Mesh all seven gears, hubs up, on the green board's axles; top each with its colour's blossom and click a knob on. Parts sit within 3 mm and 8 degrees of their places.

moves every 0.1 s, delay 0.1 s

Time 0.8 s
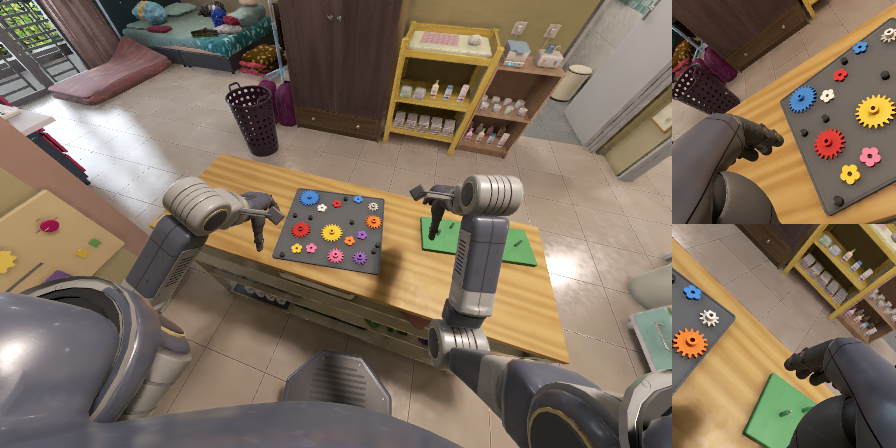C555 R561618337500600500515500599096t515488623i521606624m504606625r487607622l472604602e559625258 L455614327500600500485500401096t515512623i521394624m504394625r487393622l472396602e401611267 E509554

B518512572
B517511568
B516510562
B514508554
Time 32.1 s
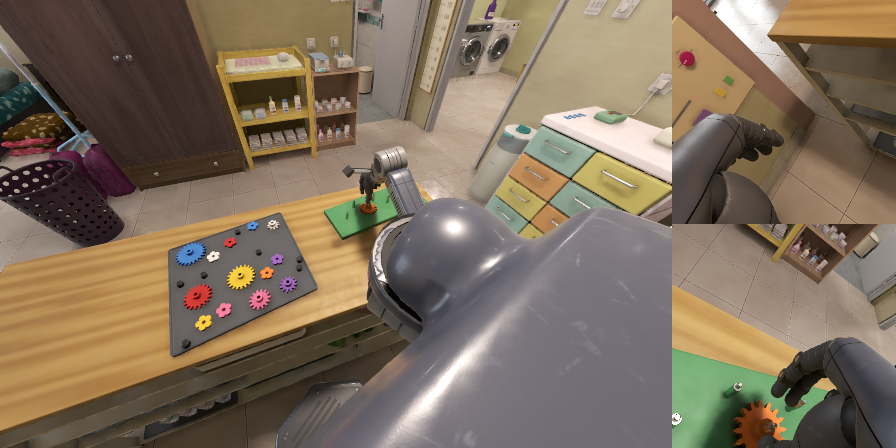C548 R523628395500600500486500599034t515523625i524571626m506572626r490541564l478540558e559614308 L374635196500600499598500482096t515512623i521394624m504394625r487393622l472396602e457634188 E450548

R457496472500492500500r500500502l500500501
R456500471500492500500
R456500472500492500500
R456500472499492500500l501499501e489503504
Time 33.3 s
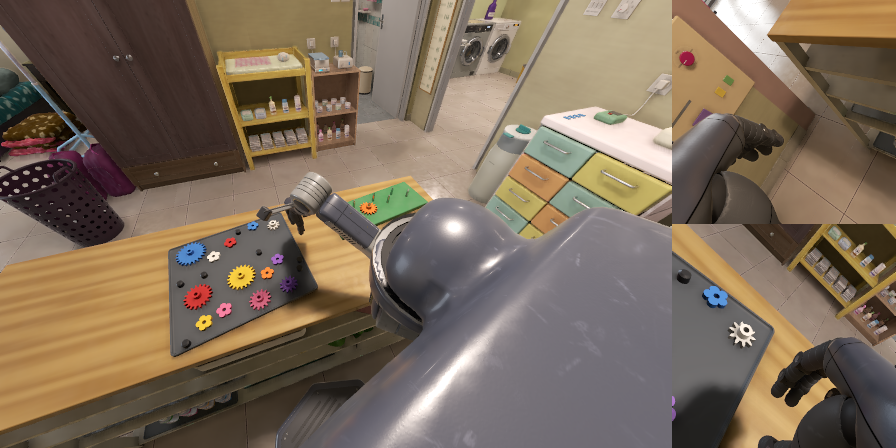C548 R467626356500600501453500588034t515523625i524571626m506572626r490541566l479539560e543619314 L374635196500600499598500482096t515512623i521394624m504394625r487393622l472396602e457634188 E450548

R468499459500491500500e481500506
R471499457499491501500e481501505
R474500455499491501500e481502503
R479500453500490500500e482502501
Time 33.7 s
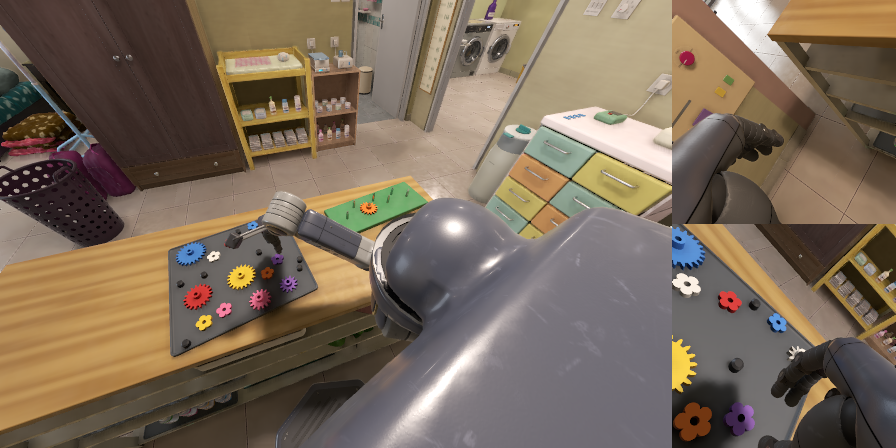C548 R453626338500600500442500581034t515523625i524571626m506572626r490541566l479539560e535619317 L374635196500600499598500482096t515512623i521394624m504394625r487393622l472396602e457634188 E450548

R483500451500490500500e483502499
R488503450500490500500e487505495
R493509453500491500500e492508490
R497523467499494500500e505512482
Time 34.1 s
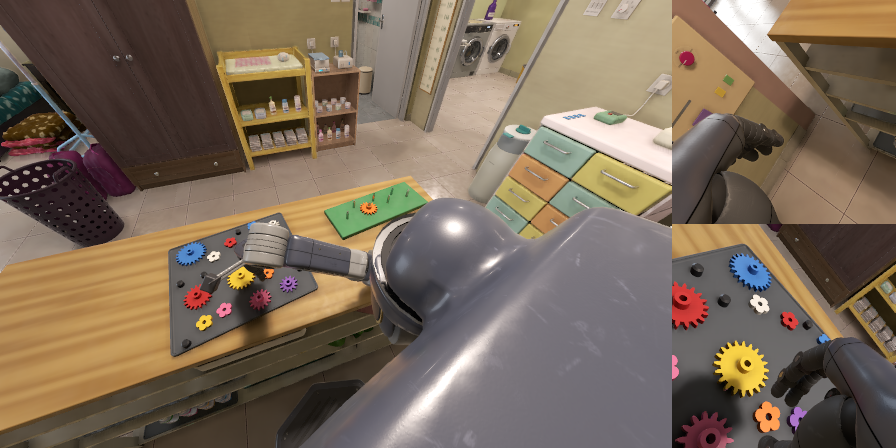C548 R446627317500600501430499572034t515523625i524571626m506572626r490541566l479539560e527620316 L375635196500600500598500482096t515512623i521394624m504394625r487393622l472396602e458634188 E450548

R499533483e516513477
R500529493
R501518498
R501508500
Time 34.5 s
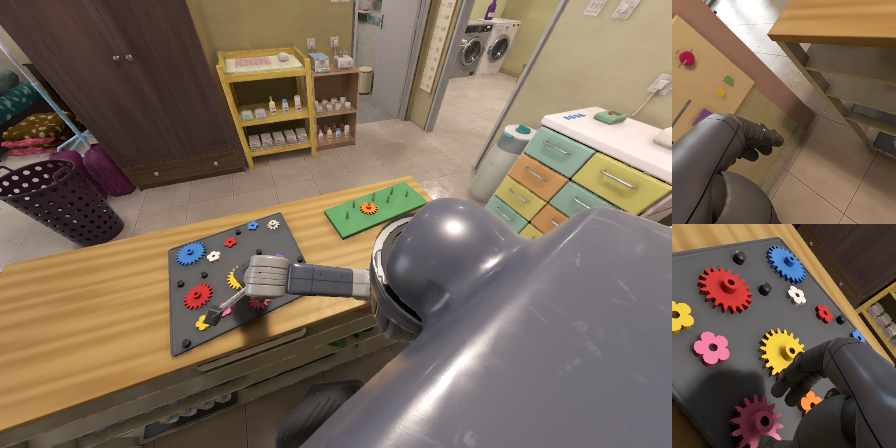C548 R445639310500600500428500569034t515523625i524571626m506572626r490541566l479539560e531625308 L374635196500600500598500482096t515512623i521394624m504394625r487393622l472396602e457634188 E450548

hold
R500500500
hold
R501500499t500506500i500495500m500495500
R501504500m500494500
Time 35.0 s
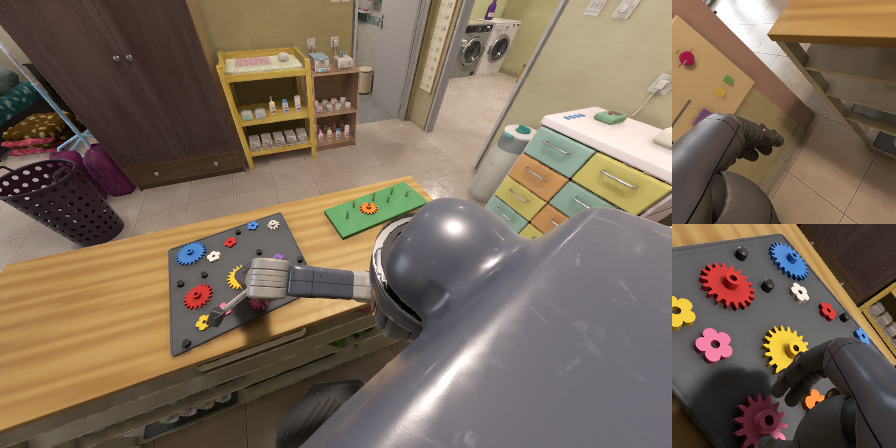C548 R445640310500600500428500569034t515523625i524571626m506571626r490541566l479539560e533625307 L374635196500600499598500482096t515512623i521394624m504394625r487393622l472396602e457634188 E450548

R501508500t500506500i500494500m500494500
R501511500t500506500i500494500m500494500
R501510500t500505500i500494500m500494500
R501506500t500506500i500494500m500494500
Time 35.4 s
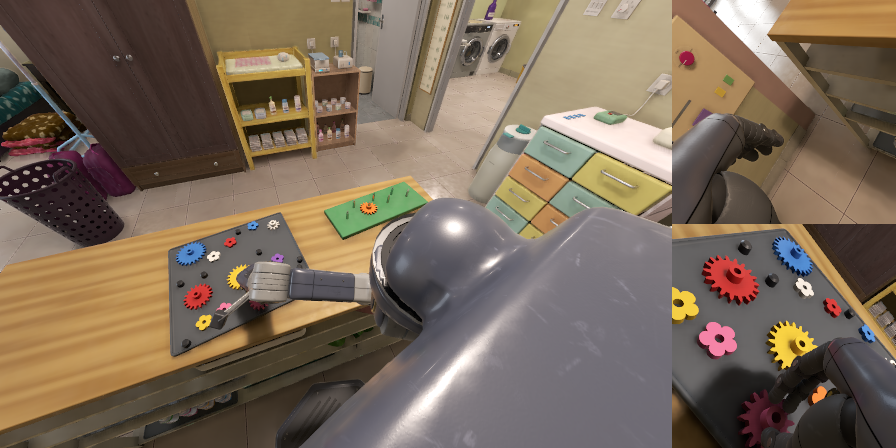C548 R445644310500600500428500569018t515530625i524563626m506564626r490541566l479539560e535626305 L374635196500600500598500482096t515512623i521394624m504394625r487393622l472396602e457634188 E450548

Rt500501499i500498499
Rt500505498i500498499m500498498r500500499
Rt501510496i499496498m500496497r500500497l500500498
Rt501512497
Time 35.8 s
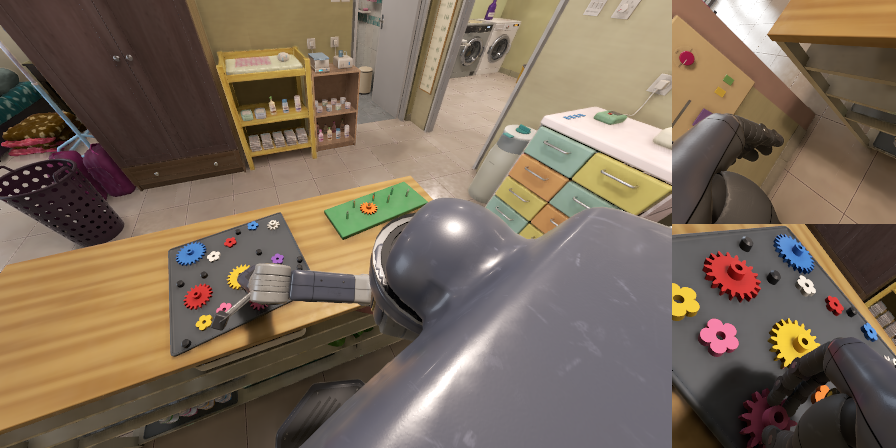C548 R445645310500600500428500569014t515532624i524561625m506561626r490541566l479539560e536626305 L374635196500600500598500482096t515512623i521394624m504394625r487393622l472396602e457634188 E450548

Rt500508498r500500497l501500497
Rr500500497
Rl501501497
Rt500508498r500500497
hold
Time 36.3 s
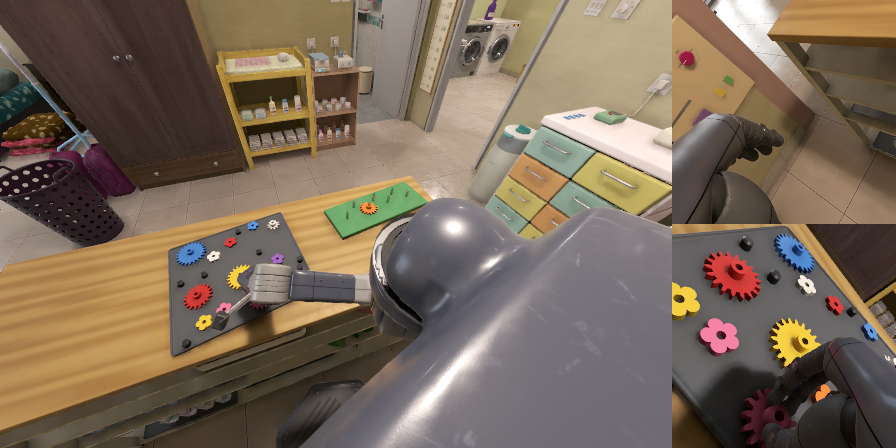C548 R445645311500600500428500569013t516533624i524561625m506561625r490541561l480539555e536626305 L374635196500600500598500482096t515512623i521394624m504394625r487393622l472396602e457634188 E450548

Ri499495499r500500497l500500498
Rl500500498
Rt500509498r499501497l500500498
Rt500509497l500501498
R501500501t500510497m500495498
Rr500501499l500501499
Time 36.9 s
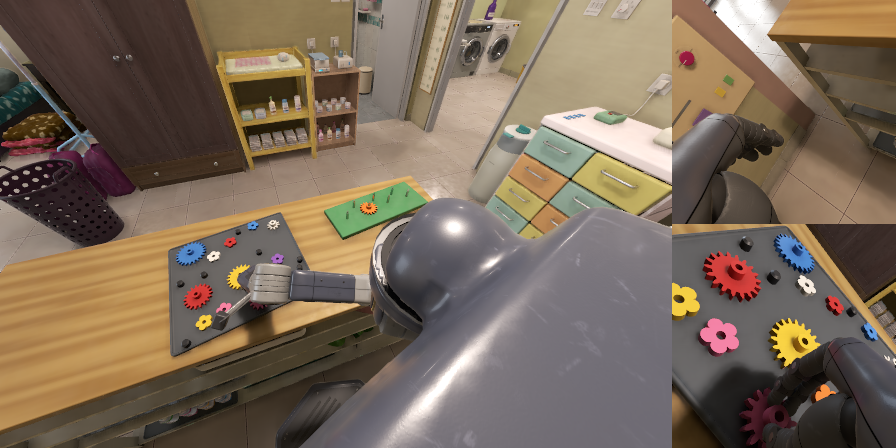C548 R445645311500600500428500569013t515533624i524561625m506561625r490541557l479540552e536626305 L374635196500600500598500482096t515512623i521394624m504394625r487393622l472396602e457634188 E450548

hold
R501500500i499495498r500501499l500501499
Rr500501499
Rt501510497
R501496499t501511497i499494498
R501489499
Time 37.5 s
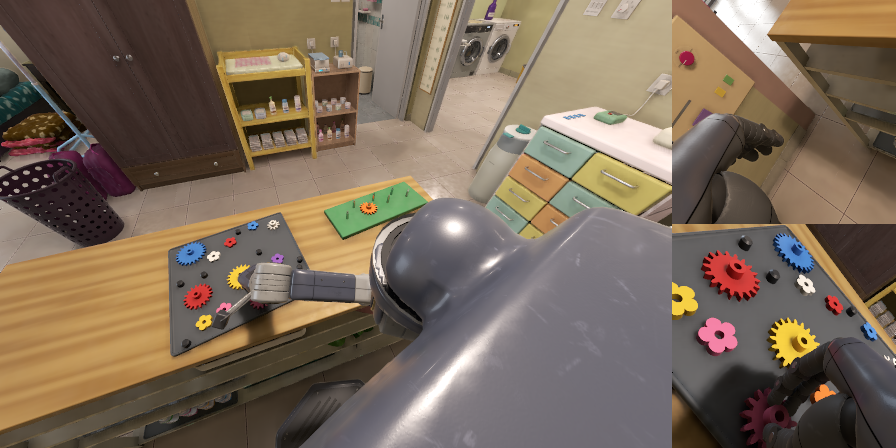C548 R446645311500600500428500569013t515533624i524561625m506561625r490543556l478542551e536626305 L374635196500600500598500482096t515512623i521394624m504394625r487393622l472396602e457634188 E450548

R501476500
R501462502e479493518
R501460512500501500500e478488526
R502468529500504500500e486486525
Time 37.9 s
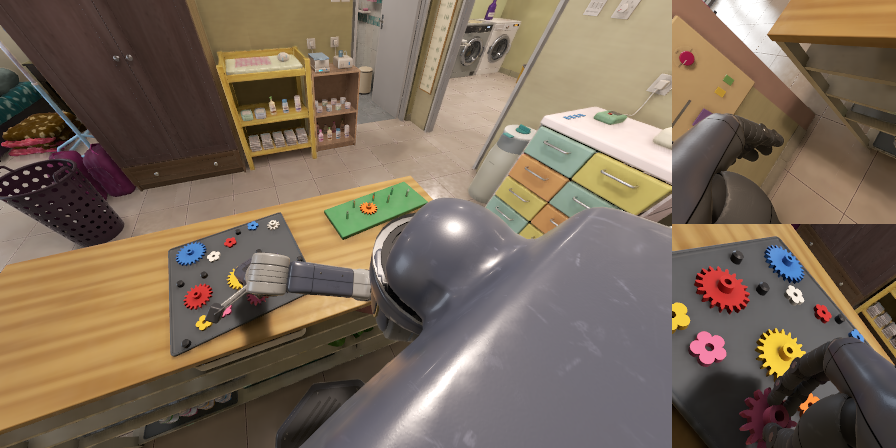C548 R446636311500600500428500569012t516534624i524561625m506561625r490543556l478542551e530625309 L374635196500600500598500482096t515512623i521394624m504394625r487393622l472396602e457634188 E450548

R505481542500507500500e498489518
R510492550500509500500e509492510
R516498553501510500500e516495505
R521499552501510501500e518496502
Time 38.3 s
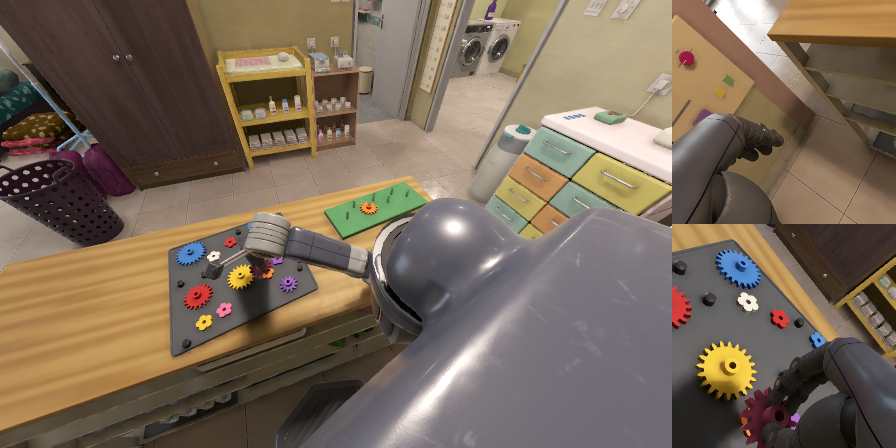C548 R448626328500600499435501576012t516534624i524561625m506561625r490543556l478542550e529620317 L375635196500600500598500482096t515512623i521394624m504394625r487393622l472396602e458634188 E450548

R525499549500509500500
R529499547500509500500
R532500545501508500500
R535500543501508500500e519497496
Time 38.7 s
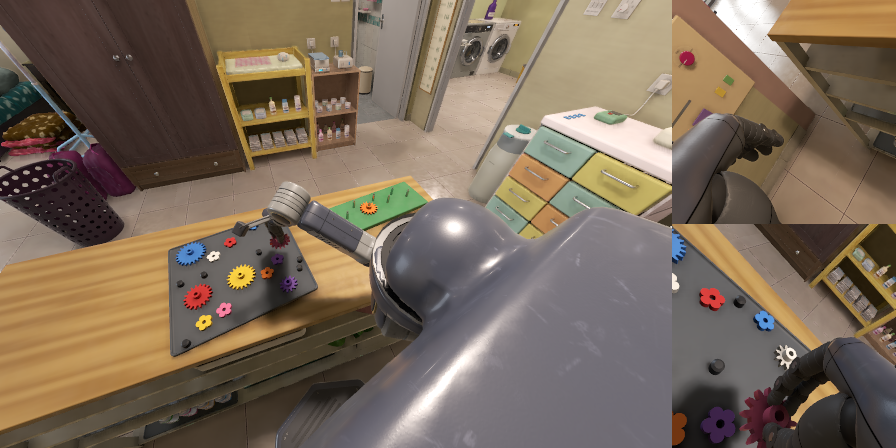C548 R458626350500600499446501584012t516534624i524561625m506561625r490543556l478542550e536618317 L374635196500600500598500482096t515512623i521394624m504394625r487393622l472396602e457634188 E450548

R537499540501508500500e519496498
R539499539500508500500e517496497
R541499537500507500500e516497496
R542499535501507500500e516496496
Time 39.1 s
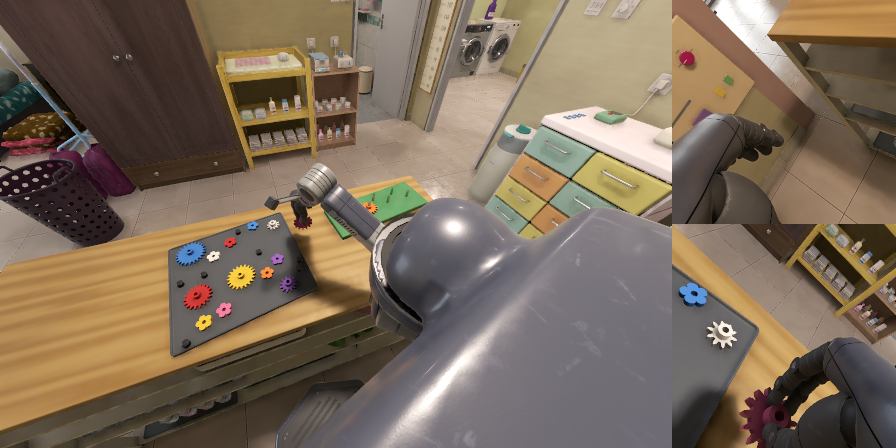C548 R474626369500600500457500590012t516534624i524561625m506561625r490543556l478542550e544617315 L374635196500600500598500482096t515512623i521394624m504394625r487393622l472396602e457634188 E450548

R543499534501507500500e515496497
R544499533500507500500e514495499
R544499533500507500500e513493501
R544499533501508500500e512492502
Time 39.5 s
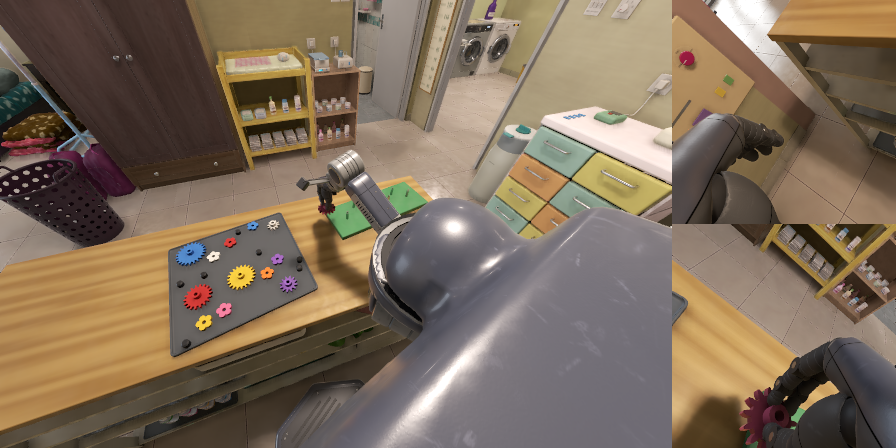C548 R492626384500600500466500594012t516534624i524561625m506561625r490543556l478542550e551615314 L374635196500600499598500482096t515512623i521394624m504394625r487393622l472396602e457634188 E450548

R543501532501508500500
R540504529500507500500
R531508522500505500500
R516512511501503499500
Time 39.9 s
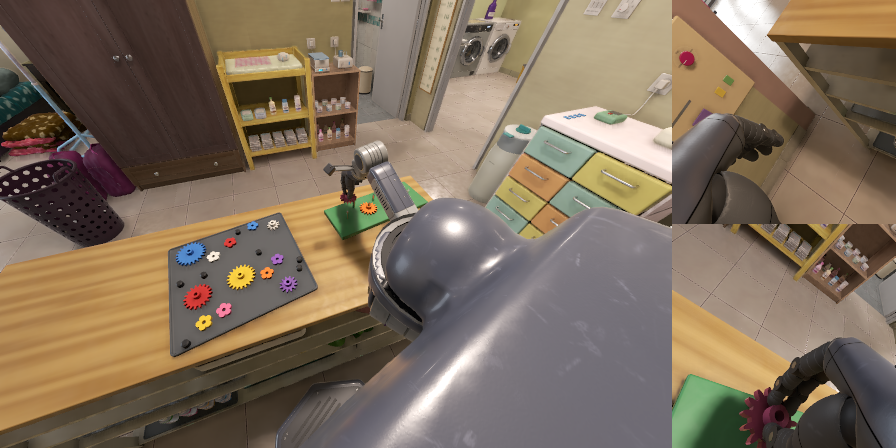C548 R511627399499600500477500597012t516534624i524561625m506561625r490543556l478542550e555612315 L374635196500600499598500482096t515512623i521394624m504394625r487393622l472396602e457634188 E450548

R505510502
hold
R500500498
R500499499
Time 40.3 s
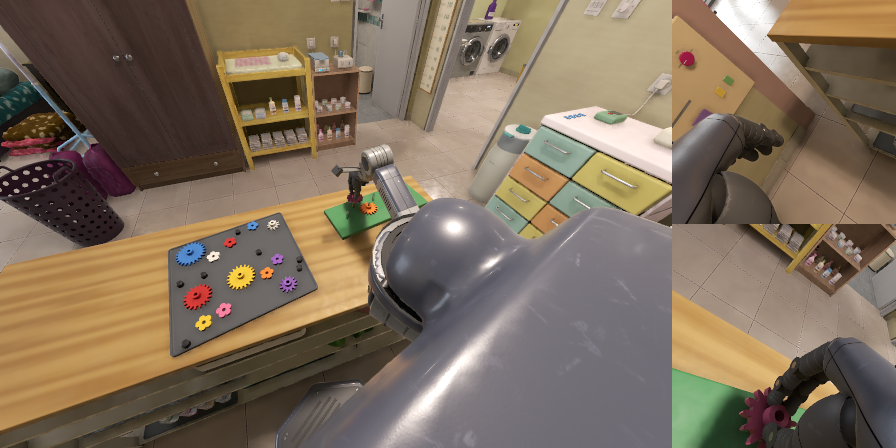C548 R515631402500600500480500598012t516534624i524561625m506561625r490543556l478542550e555613314 L374635196500600499598500482096t515512623i521394624m504394625r487393622l472396602e457634188 E450548

hold
R499499499
R498500498
R498502498
R499503498
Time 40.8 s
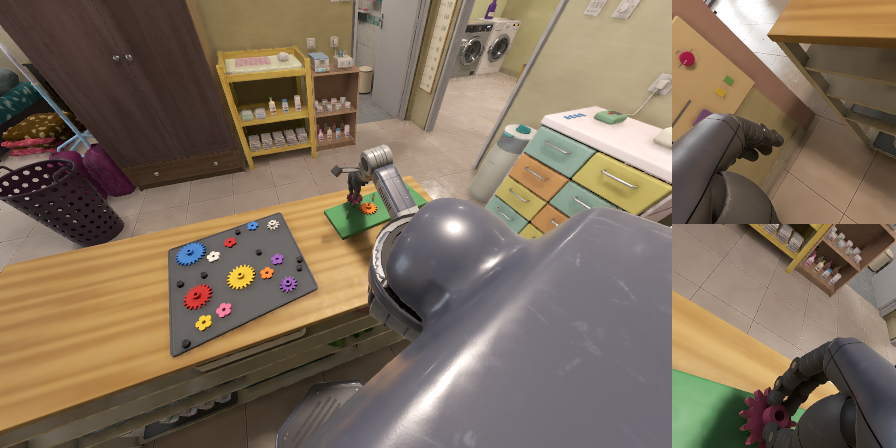C548 R515632402500600500480500598012t516534624i524561625m506561625r490543556l478542550e555613314 L374635196500600499598500482096t515512623i521394624m504394625r487393622l472396602e457634188 E450548

R500504499t499510496
R501505499
R500505499
R500504499
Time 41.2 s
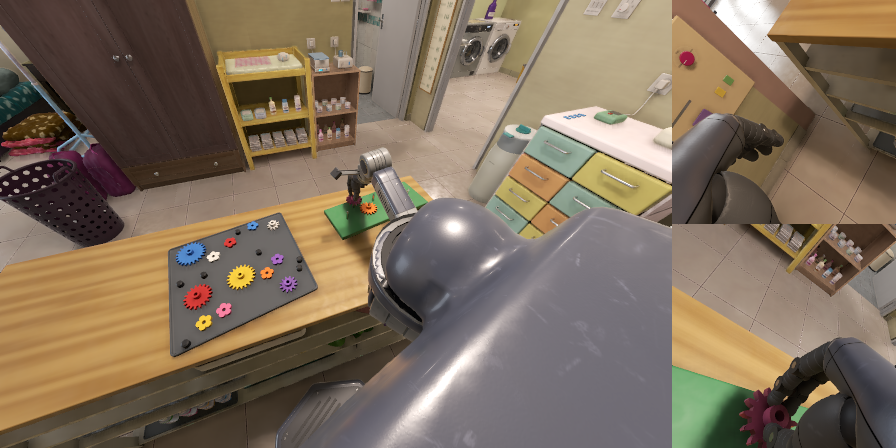C548 R515634401500600500480500598012t515533624i524561625m506561625r490543556l478542550e554614313 L374635196500600499598500482096t515512623i521394624m504394625r487393622l472396602e457634188 E450548

R500504499
R500505498
R500505498t501510497e502500498
R500504499
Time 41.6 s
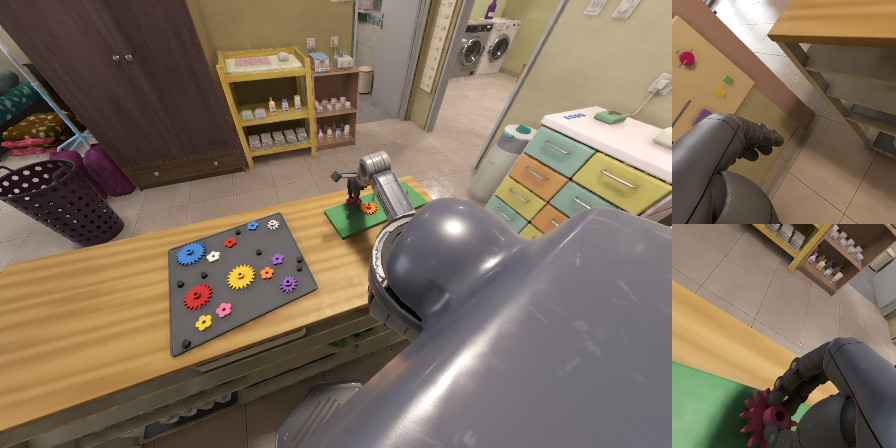C548 R515636401500600500480500598012t515533624i524561625m506561625r490543556l478542550e554615312 L374635196500600499598500482096t515512623i521394624m504394625r487393622l472396602e457634188 E450548

R501504499
R500505499
R500505499
R500505499
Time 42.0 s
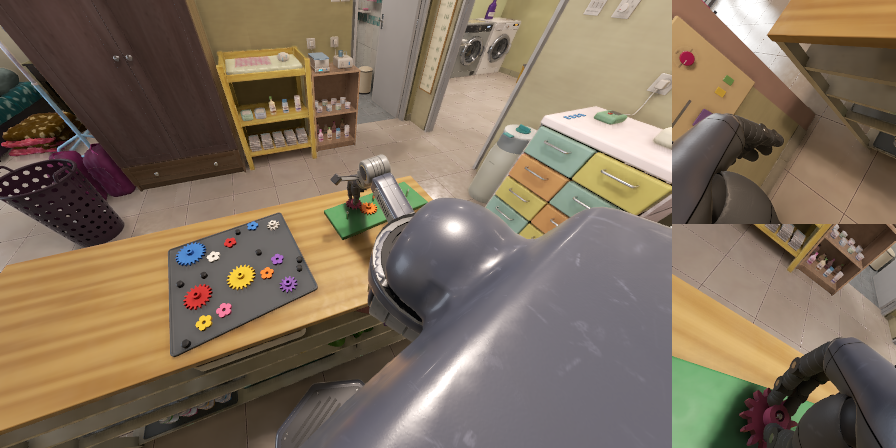C548 R515639401500600500480500598012t515533624i524561625m506561625r490543556l478542550e554615311 L374635196500600499598500482096t515512623i521394624m504394625r487393622l472396602e457634188 E450548

R500505499
R500504499
R500504499
R500505499
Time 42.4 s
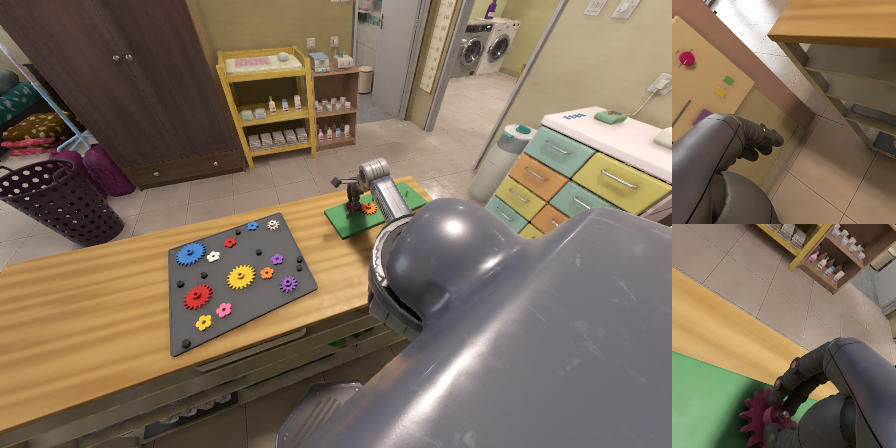C548 R515641402500600500480500598012t515533624i524561625m506561625r490543556l478542550e554616310 L374635196500600499598500482096t515512623i521394624m504394625r487393622l472396602e457634188 E450548

R500503499
R500501499
hold
hold
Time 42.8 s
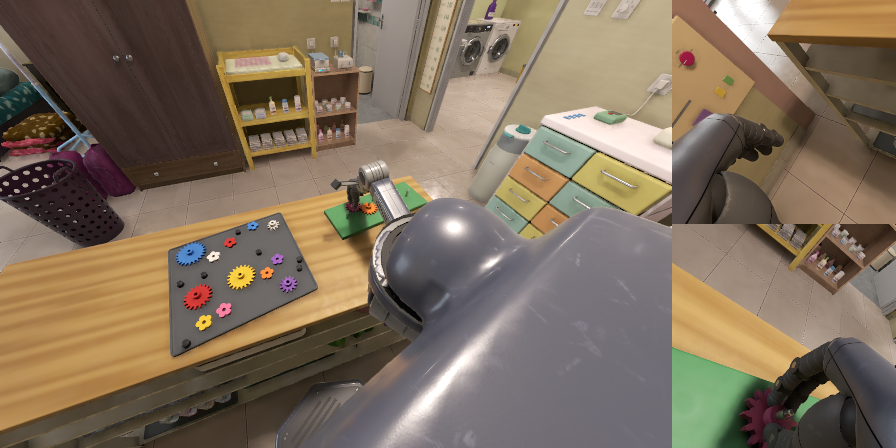C548 R515643402500600500480500598013t515533624i524561625m506561625r490543556l478542550e553617310 L374635196500600499598500482096t515512623i521394624m504394625r487393622l472396602e457634188 E450548

R500499499t501505499i499497499m500498499
Rt500499500i500499500m500499500
Rt500498500i500502500m500501500
Rt500498500i500503500m500503500
Rt500498500i500503500m500504500
hold
Rr500500501l500500501
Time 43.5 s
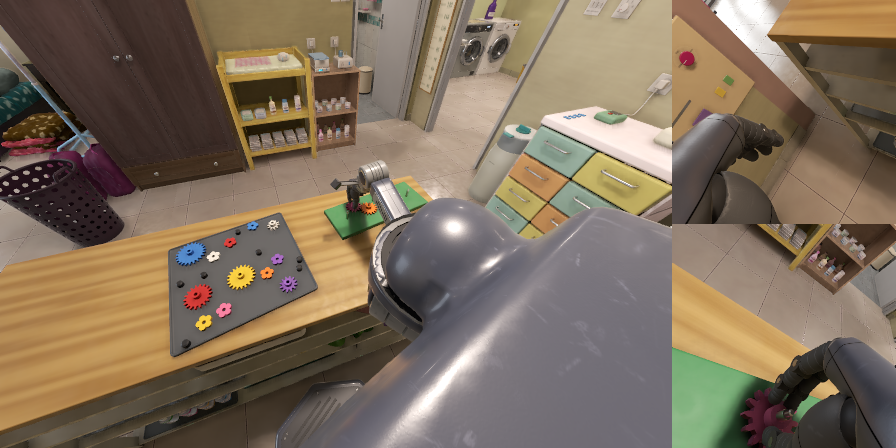C548 R515643401500600500480500598019t515530624i524564625m506565625r490543556l478542550e553617310 L374635196500600499598500482096t515512623i521394624m504394625r487393622l472396602e457634188 E450548

Rt500498500i500502500m500501500r500500503l500498503
R501498498r500499504l501497504
Rr500498507l500499504
Rr500499504l500499503
Rr500500504l500500502
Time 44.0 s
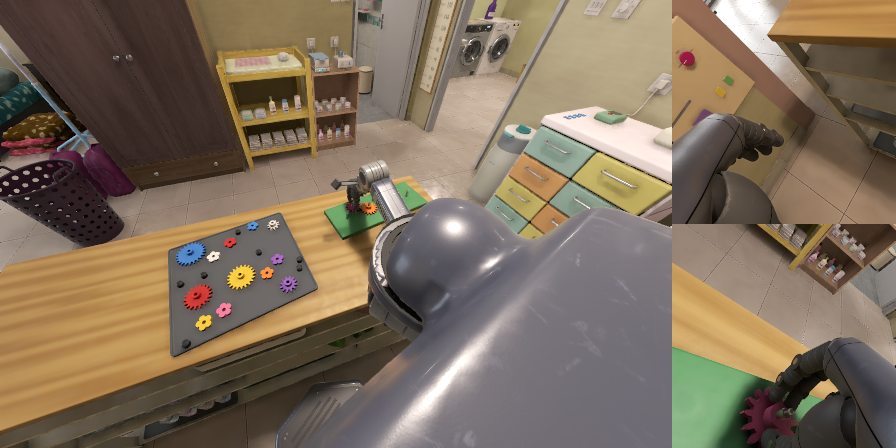C548 R515643401500600500480500598022t515528624i524566625m506566625r490541560l478539554e554617310 L374635196500600499598500482096t515512623i521394624m504394625r487393622l472396602e457634188 E450548

Rr500500502
Rr500500502l501500502
R500495499t500494500i500505500m500505500r500500502
R500489499r500500502
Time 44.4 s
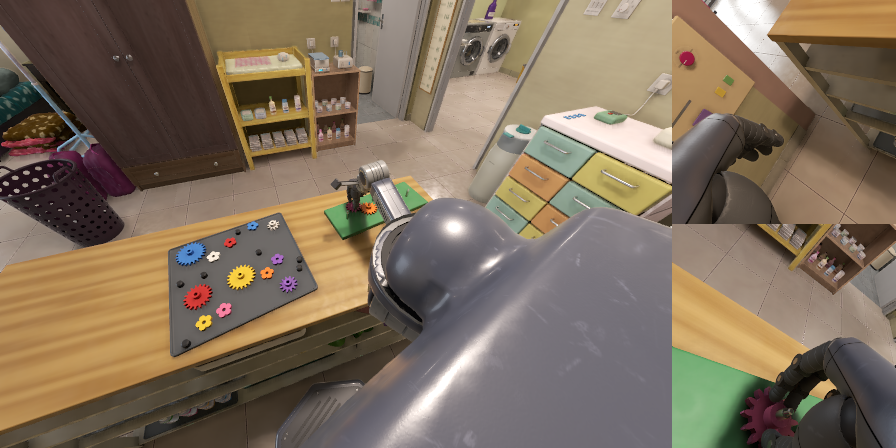C548 R515643401500600500480500598023t515528624i524566625m506566625r490541565l479539557e554617310 L374635196500600499598500482096t515512623i521394624m504394625r487393622l472396602e457634188 E450548

R498478498r500499501l500500502
R495464495
R484463488500498500500e503488514
R469474478500495501500e499494509
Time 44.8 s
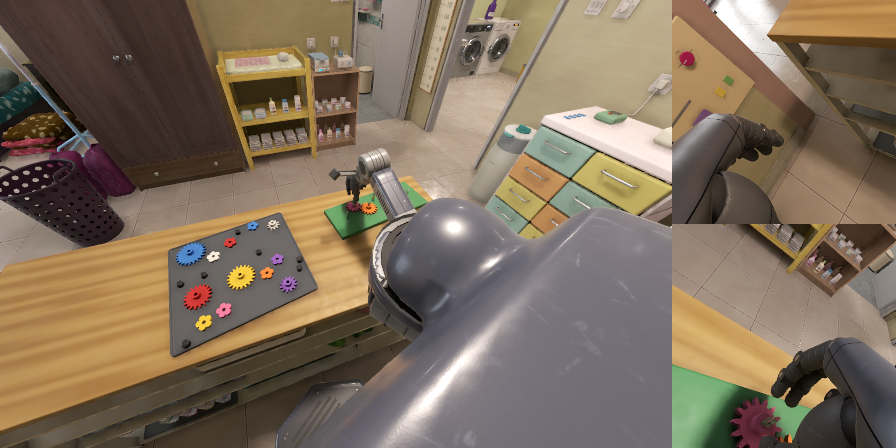C548 R513631400500600501479499598033t515523624i524571625m506571625r490540566l479539559e554614313 L374635196500600499598500482096t515512623i521394624m504394625r487393622l472396602e457634188 E450548

R459487471500492500500
R455495469499492500500
R454499468499493500500
R454500468500493500500e486504503
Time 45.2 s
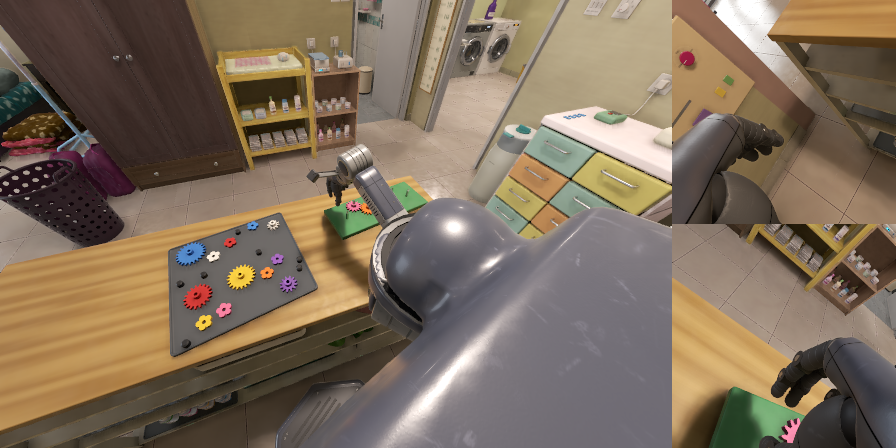C548 R495626388500600500469500595033t515522624i524571625m506571625r490540566l479539559e552614315 L374635196500600499598500482096t515512623i521394624m504394625r487393622l472396602e457634188 E450548

R455499468500493500500e487502505
R455499467500493500500e484502506
R455499466500493500500e482502507
R456499465500493501500e481501508
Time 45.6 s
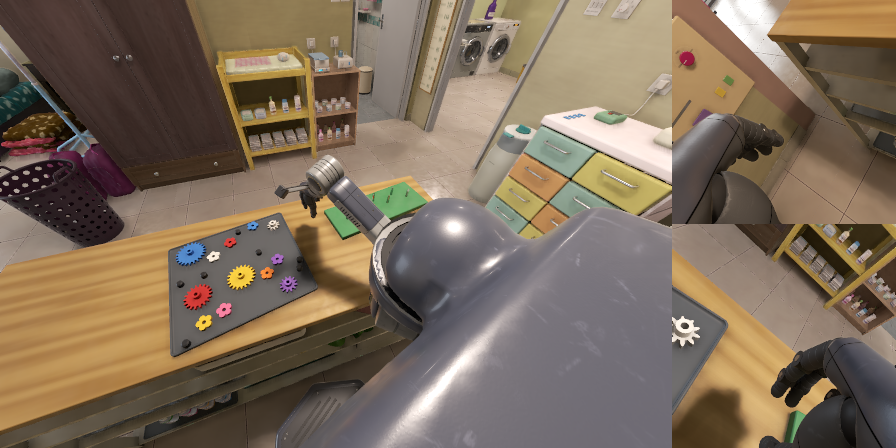C548 R475626374500600501459500591033t515522624i524571625m506571625r490540566l479539559e545615317 L374635196500600499598500482096t515512623i521394624m504394625r487393622l472396602e457634188 E450548

R457500465500493501500e480500508
R458500464500492500500e478499509
R459499463500492500500e476498509
R460499462500492500500e475497508
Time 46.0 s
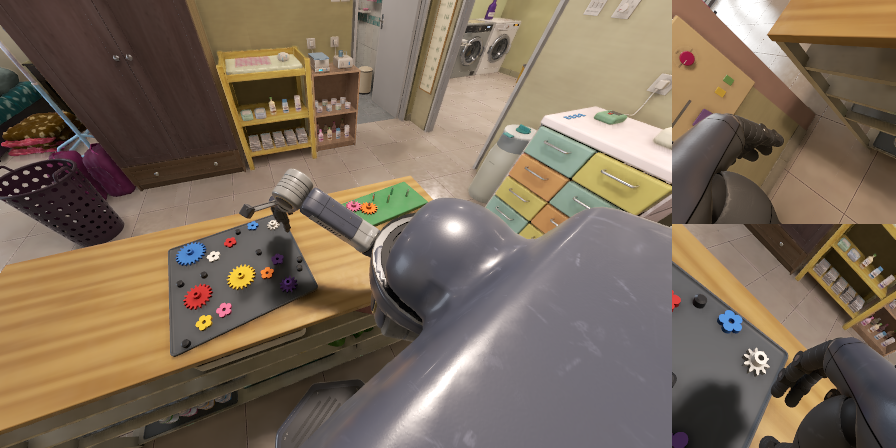C548 R456626359500600501449500586033t515522624i524571625m506571625r490540566l479539559e536615321 L374635196500600499598500482096t515512623i521394624m504394625r487393622l472396602e457634188 E450548

R461499461499491500500e474496508
R462499460499491500500e472496507
R464501459500491500500e472497505
R466503457500491501500e473497502
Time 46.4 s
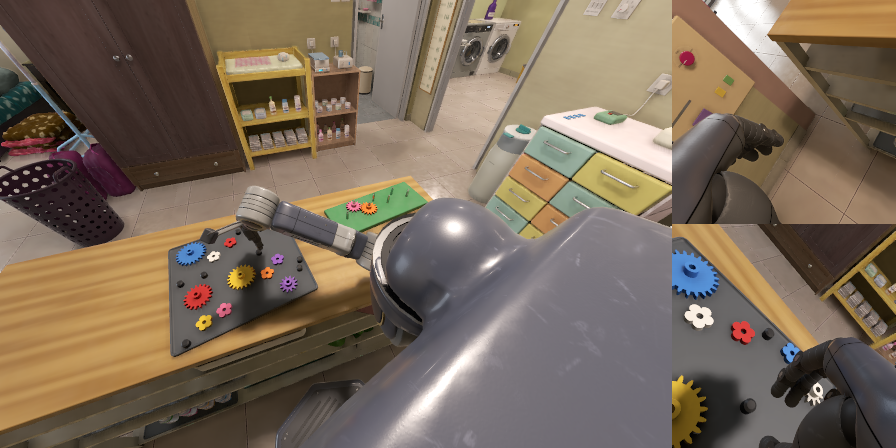C548 R439626341501600500438500579033t515522624i524571625m506571625r490540566l479539559e525614324 L375635196500600499598500482096t515512623i521394624m504394625r487393622l472396602e458634188 E450548

R472513463500492501500
R483528476500495501500
R492534488
R498526496
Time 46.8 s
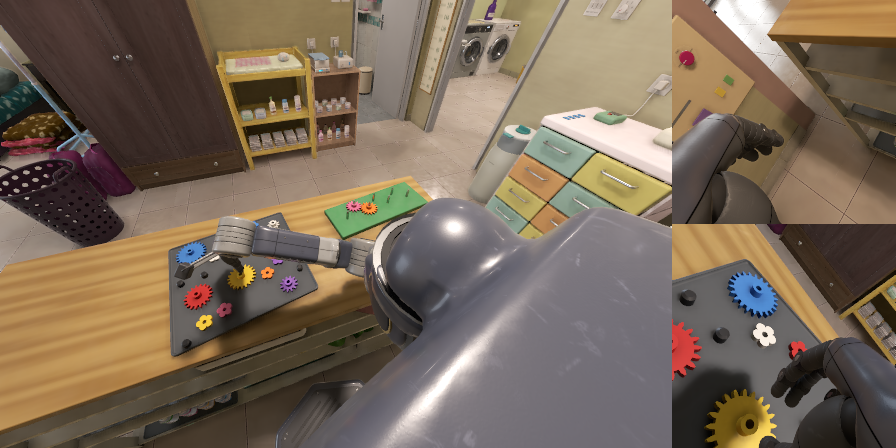C548 R428635328500600500431500572033t515522624i524571625m506571625r490540566l479539559e517615322 L375635196500600500598500482096t515512623i521394624m504394625r487393622l472396602e458634188 E450548

R501515499500500500500
hold
hold
hold
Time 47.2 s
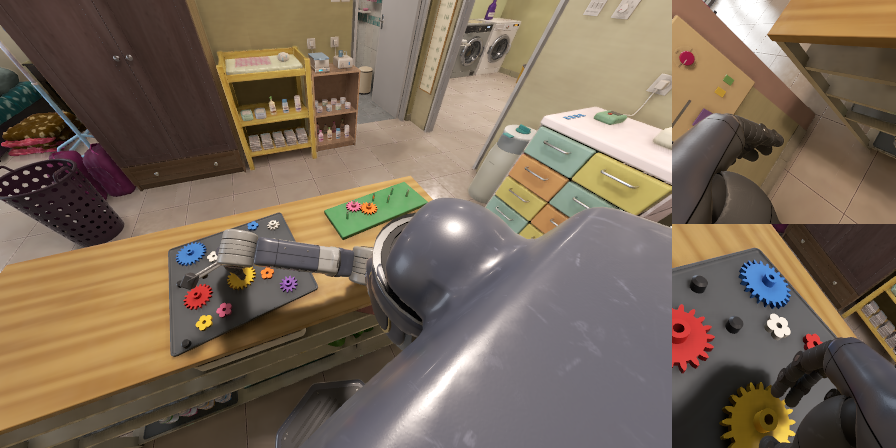C548 R428641328500600500431500572033t515522624i524571625m506571625r490540566l479539559e519619318 L375635196500600500598500482096t515512623i521394624m504394625r487393622l472396602e458634188 E450548

R500504500t500504500i500496500m500495500
R500510500
R501512500i500496500m500495500e504502498
R501510500t500503500i500496500m500495500
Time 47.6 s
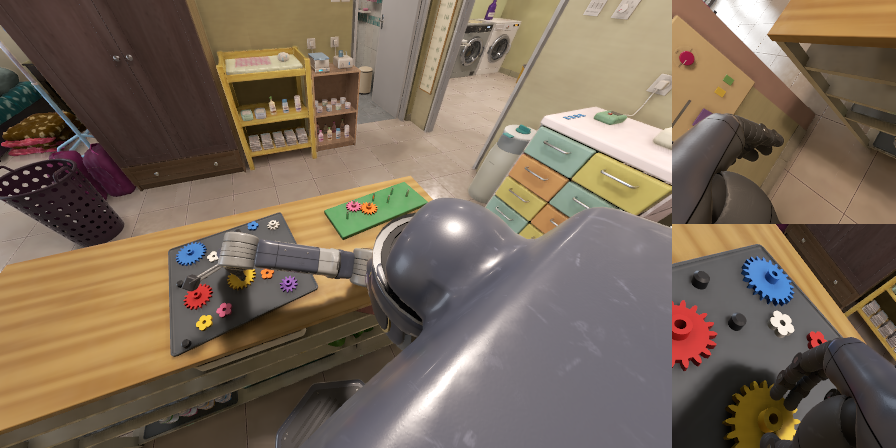C548 R427643328500600500431500572026t515526624i524567625m506567625r490540566l479539559e519619318 L375635196500600500598500482096t515512623i521394624m504394625r487393622l472396602e458634188 E450548

R501505501i500496500m500495500
R500502500t500503500i500496500m500495500
Rt500503500i500496500m500495500
Rt500503500i500496500m501500500
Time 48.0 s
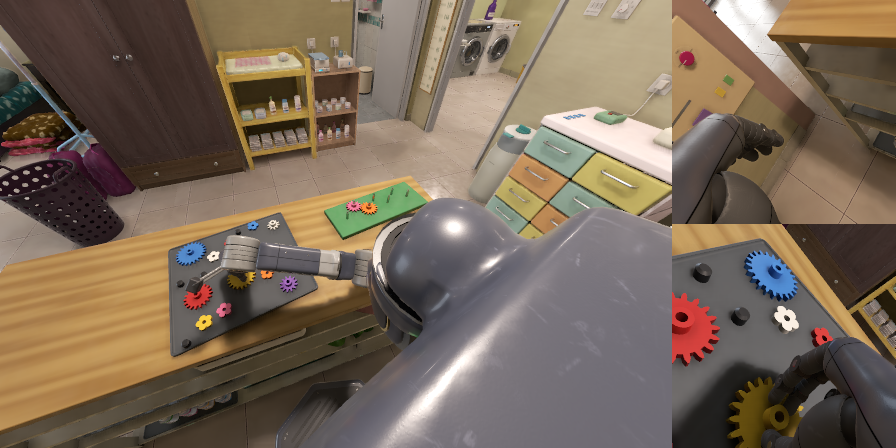C548 R427646328500600500431500572019t515528624i524563625m506561625r490540566l479539559e520620317 L375635196500600500598500482096t515512623i521394624m504394625r487393622l472396602e457634188 E450548

Rt500503500i500496500
Rt500498500i500495500
Rt500501500i499500500m500498500
Rt500505499i499498499m499496499r500500499l500500499
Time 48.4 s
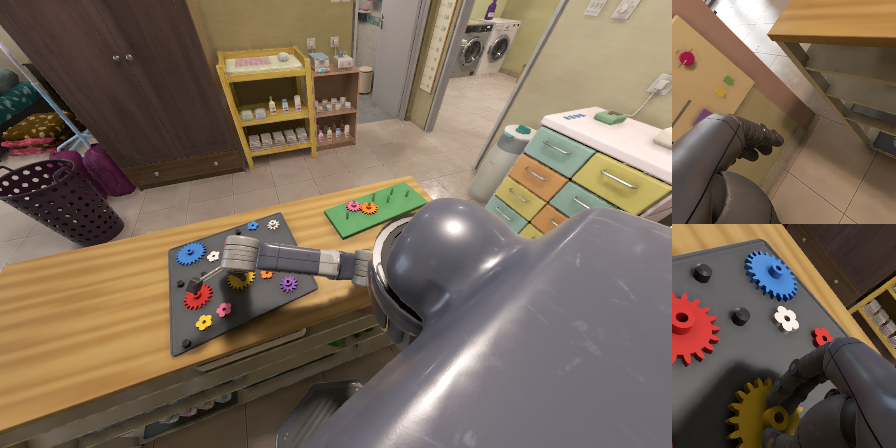C548 R427646328500600500431500572017t515528624i524559626m507562625r490540566l479539559e520620317 L375635196500600500598500482096t515512623i521394624m504394625r487393622l472396602e457634188 E450548

Rt501508499r500500497l501500497
Rt501506499
Rt501506498m500497498r500500497
Rt501507498i500497499m500496498r500500497l500500498
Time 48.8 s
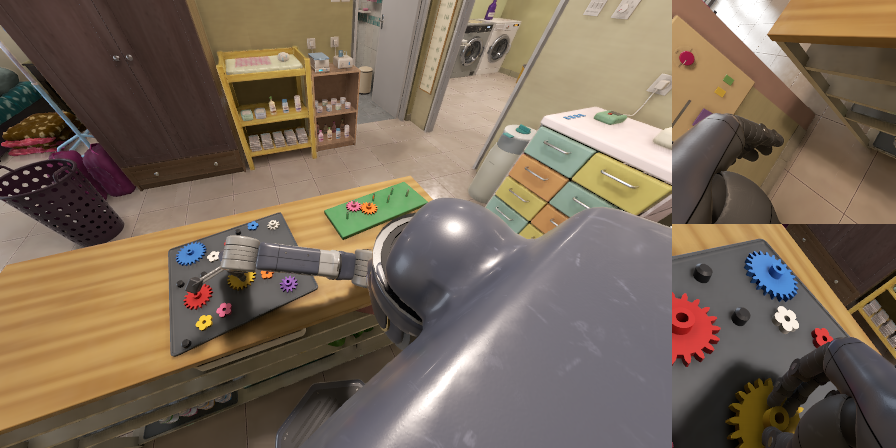C548 R427646328500600500431500572015t515530624i524560625m506560625r490540563l479539557e520620317 L375635196500600500598500482096t515512623i521394624m504394625r487393622l472396602e457634188 E450548

Rl500500498
Ri499496499r500500497l500500498
Rt500508498m500496499r500500497l500501498
R501500500i499496499l500501498
Rr500501498l500501498
Rm500495498l500501498
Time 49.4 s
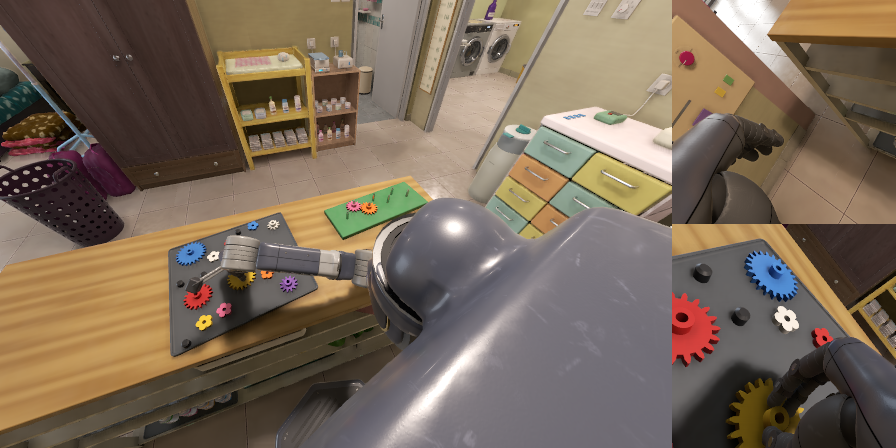C548 R427646328500600500431500572014t515531624i523559625m506560625r491540559l479540553e520620317 L375635196500600500598500482096t515512623i521394624m504394625r487393622l472396602e458634188 E450548

Rt500509498r499501498
Ri499496499r499501499l500501499
R501496500
R501490500i499495498r500502499
R502479501t500510497
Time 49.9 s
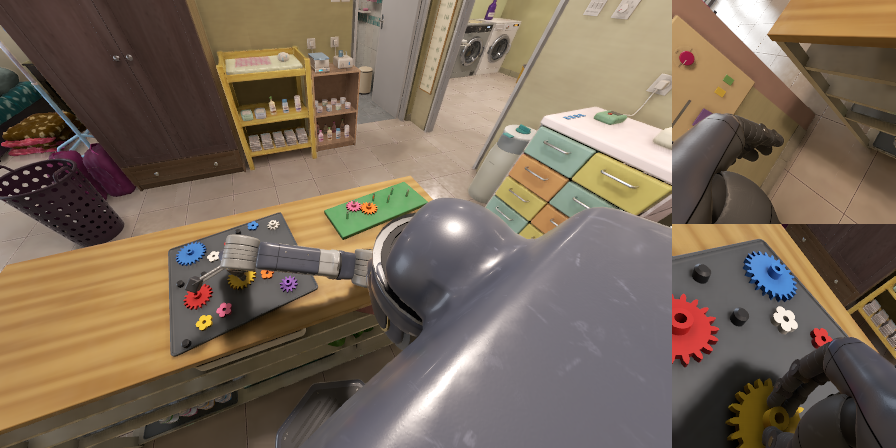C548 R427645328500600500431500572014t515531624i523559625m506560625r490541557l478542551e520620317 L375635196500600500598500482096t515512623i521394624m504394625r487393622l472396602e458634188 E450548

R505467503
R512466512500501500500
R522476525500504500500e512492510
R531486535500506500500t501511497e522496505
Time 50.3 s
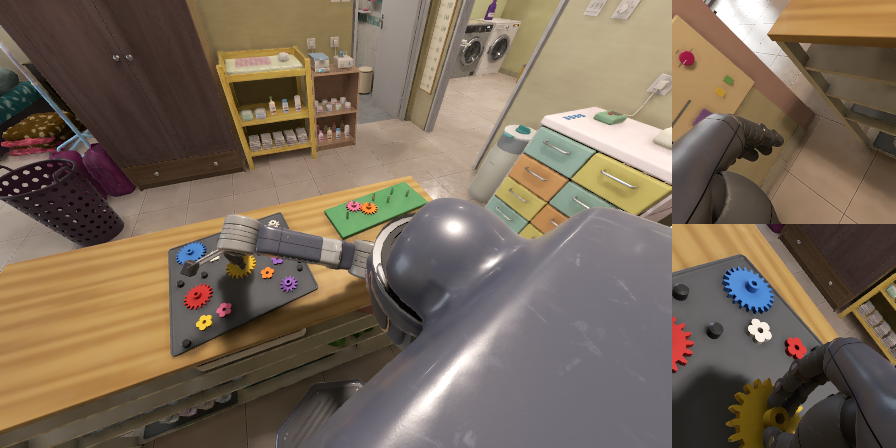C548 R431632332500600500432500573013t514531624i523559625m506560625r490543556l478542551e519616321 L375635196500600500598500482096t515512623i521394624m504394625r487393622l472396602e458634188 E450548

R536493538500507500500e526501499
R537496537500507500500e527503495
R538497535500506500500e526502493
R539497533500506500500e525502492
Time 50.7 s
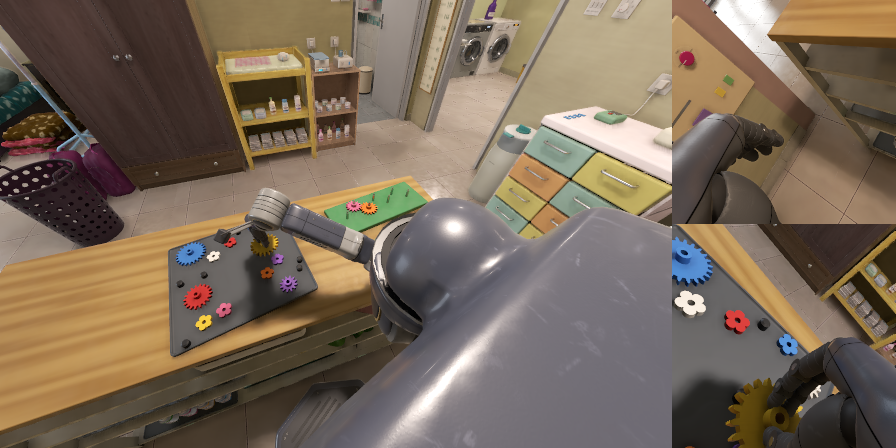C548 R446630349500600500440500580013t514531624i523559625m506560625r490543556l478542551e529616321 L375635196500600500598500482096t515512623i521394624m504394625r487393622l472396602e457634188 E450548

R540497532500507500500e523502492
R541497531500507500500e522501492
R542497530500506499500e521500492
R543497528500506499500e520500491
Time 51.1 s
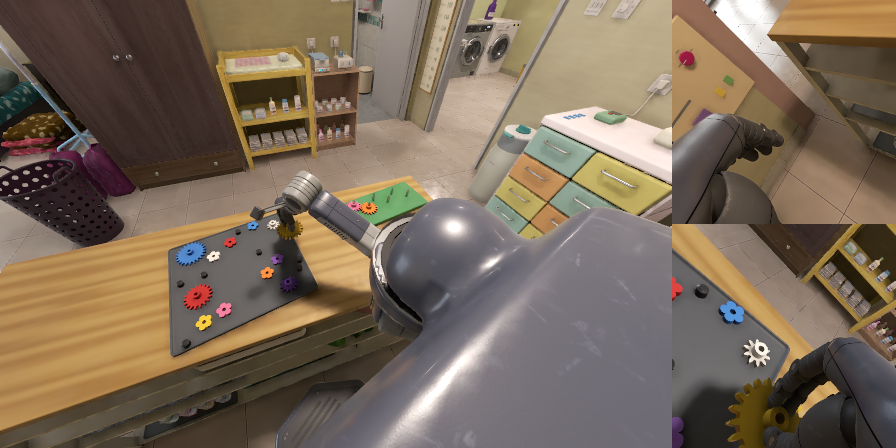C548 R464629363500600500448500585013t514531624i523559625m506560625r490543556l478542551e540617317 L374635196500600500598500482096t515512623i521394624m504394625r487393622l472396602e457634188 E450548

R544497527501506500500e519500491
R545497526501506500500e519499491
R545496524500506500500
R546496523500506500500
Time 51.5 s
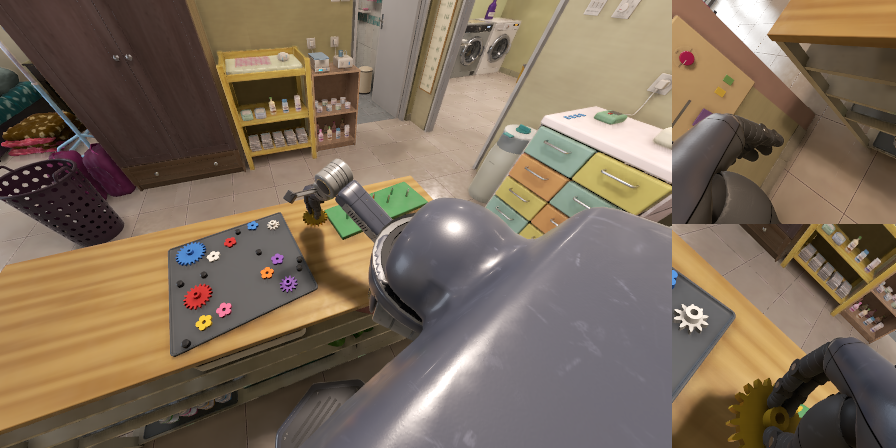C548 R483627375500600500456500590013t514531624i523559625m506560625r490543556l478542551e549617313 L374635196500600499598500482096t515512623i521394624m504394625r487393622l472396602e457634188 E450548

R547497522500506499500
R545500520500505499500e515496493
R541504518500505500500e513498492
R530508513501504500500e507501492
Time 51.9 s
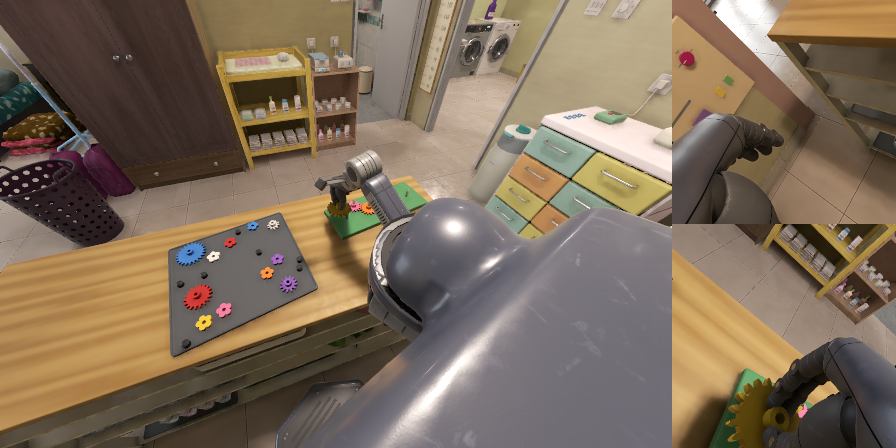C548 R503628385500600500463500593013t514531624i523559625m506560625r490543556l478542551e555616310 L374635196500600499598500482096t515512623i521394624m504394625r487393622l472396602e457634188 E450548

R514511506501502500500
R504510501
hold
hold
